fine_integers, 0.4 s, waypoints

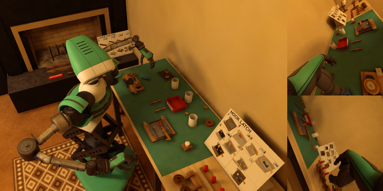R 444 -317 184, 74 20 -65, 25 81 53, 20, tips 15 22 124, 15 71 125, 6 43 74, -10 40 66, -21 40 59. L 190 533 198, 1 -2 -100, -98 20 -1, 80, tips 15 1 125, 24 -94 125, 6 -94 125, -10 -40 66, -21 -39 60. Base. Camera 819 -992 1389, -30 68 -68, 93 38 -3
44365,-31737,18368,5900,22551,5353,2017,1505,2208,12418,1528,7135,12537,643,4314,7402,-966,4030,6596,-2106,3953,5915,19047,53252,19835,19805,-24322,285,7955,1475,58,12454,2401,-9376,12526,633,-9419,12514,-983,-4042,6617,-2137,-3915,5979,0,0,0

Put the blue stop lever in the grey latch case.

44396,-31782,18335,5885,22563,5348,2065,1516,2187,12421,1525,7165,12533,637,4349,7343,-968,4029,6603,-2170,3952,5858,18153,54897,18055,20802,-23546,71,7923,1498,-12,12453,2397,-9369,12521,640,-9382,12509,-985,-4062,6567,-2114,-3917,5992,2,7,2
